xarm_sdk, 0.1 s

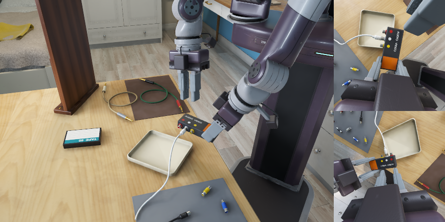R 402 -194 168, 17 18 -97, -1 -98 -18, 24. L 419 -110 94, 1 -49 -87, -100 -5 1, 43. Camera 949 126 538, -67 -49 -56, -58 81 -1
right.set_servo_cartesian([401.8, -193.7, 167.8, -169.2, -9.6, -2.3])
right.set_gripper_position(213)
left.set_servo_cartesian([419.0, -109.9, 94.1, 179.1, -29.3, -86.7])
left.set_gripper_position(389)

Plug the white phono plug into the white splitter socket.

right.set_servo_cartesian([380.9, -229.4, 172.9, -169.6, -9.2, -2.3])
left.set_servo_cartesian([445.2, -152.4, 87.3, 179.8, -26.6, -84.0])
left.set_gripper_position(301)
